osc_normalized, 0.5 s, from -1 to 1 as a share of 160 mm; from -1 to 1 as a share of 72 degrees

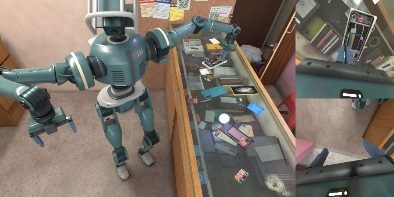R 285 -387 261, 0 0 -100, 0 100 0, 110. L 39 781 59, -1 -14 -99, -100 -5 2, 5. Base. Camera 813 -290 882, -61 34 -72, 50 86 -2

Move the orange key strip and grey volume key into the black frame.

[0.000, 0.000, 0.000, 0.000, 0.000, 0.000, -1.00, 0.005, -0.013, -0.149, 0.004, -0.004, 0.000, 0.90, 0.000, 0.000, 0.000]
